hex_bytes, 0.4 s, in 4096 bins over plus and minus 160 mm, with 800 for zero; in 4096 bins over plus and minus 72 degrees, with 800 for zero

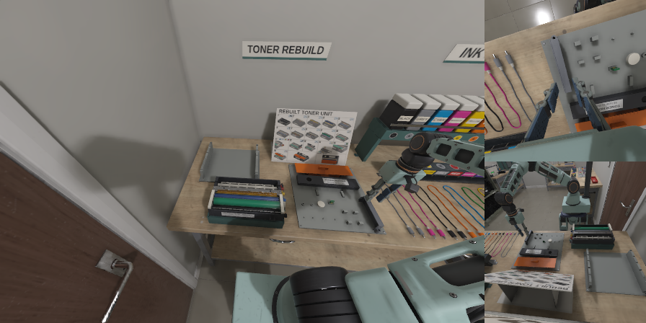R 557 581 376, 0 100 0, -100 0 7, 36. Base. Camera 1559, 0 70 71, 100 0 0

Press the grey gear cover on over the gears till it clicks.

7FA7FD80C8017FD7FBC85800800800
